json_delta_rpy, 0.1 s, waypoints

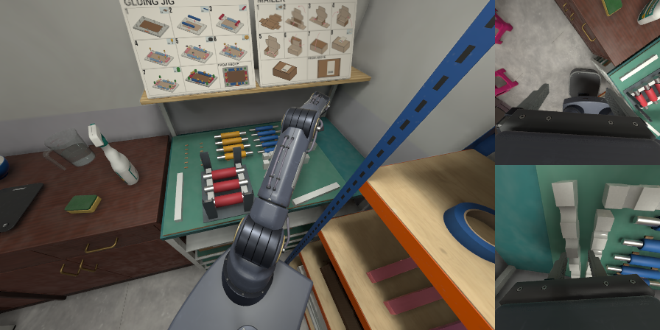R 152 -861 73, 19 -29 -94, 57 81 -14, 40. L 458 145 392, 0 0 -100, 0 -100 0, 110. Base. Head -58 49. Camera 13 -69 639, 35 -56 -75, -85 -53 0

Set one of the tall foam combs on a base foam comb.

{"right": {"position": {"x": -4.4, "y": -11.7, "z": -16.7}, "rotation": {"roll": 0.2, "pitch": -1.3, "yaw": -1.5}}, "left": {"position": {"x": -0.3, "y": 0.8, "z": 0.5}, "rotation": {"roll": 0.0, "pitch": -0.1, "yaw": 0.0}}, "base": {"forward": 0.0, "left": 0.1, "turn_left": 0.0}, "head": {"pan": 0.1, "tilt": -0.1}}
